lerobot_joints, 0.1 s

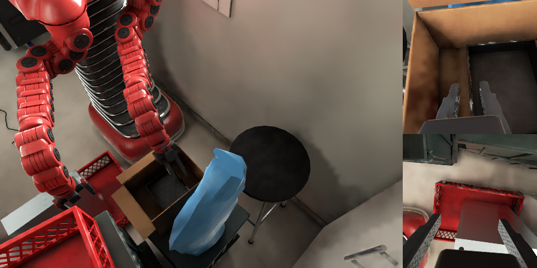R joints 93 34 -34 4 10 -37 -20, 521 -516 723, -1 1 -100, -1 -100 -1, 80. L joints -78 25 25 9 -5 -27 26, 700 -213 722, 60 -5 -80, -8 -100 0, 26. Torso joints 398. Camera 1030 -434 1729, -35 35 -87, 71 71 0
{"right_j1.pos": 93.2, "right_j2.pos": 33.5, "right_j3.pos": -34.5, "right_j4.pos": 4.2, "right_j5.pos": 10.4, "right_j6.pos": -37.1, "right_j7.pos": -20.4, "right_grip.pos": 100, "left_j1.pos": -77.7, "left_j2.pos": 25.1, "left_j3.pos": 25.4, "left_j4.pos": 8.7, "left_j5.pos": -4.6, "left_j6.pos": -27.1, "left_j7.pos": 26.4, "left_grip.pos": 33, "t1.pos": 397.5}

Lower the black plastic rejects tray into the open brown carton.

{"right_j1.pos": 93.2, "right_j2.pos": 33.5, "right_j3.pos": -34.5, "right_j4.pos": 4.3, "right_j5.pos": 10.4, "right_j6.pos": -37.1, "right_j7.pos": -20.3, "right_grip.pos": 100, "left_j1.pos": -77.1, "left_j2.pos": 26.3, "left_j3.pos": 24.9, "left_j4.pos": 10.7, "left_j5.pos": -6.9, "left_j6.pos": -30.6, "left_j7.pos": 23.7, "left_grip.pos": 83, "t1.pos": 397.6}
